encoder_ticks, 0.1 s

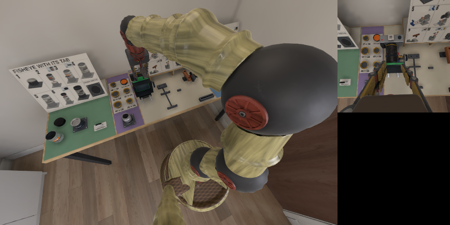R joints -18 -10 23 94 -6 52 17, 574 151 260, 37 3 -93, 6 -100 -1, 47. Torso joints 40. Base. Camera 37 171 713, 46 -16 -87, -33 -94 0
1846,1931,2315,3114,1979,2634,2246,47,40,0,0,2048

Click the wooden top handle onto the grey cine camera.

1901,1908,2327,3144,1997,2595,2183,38,40,0,0,2048
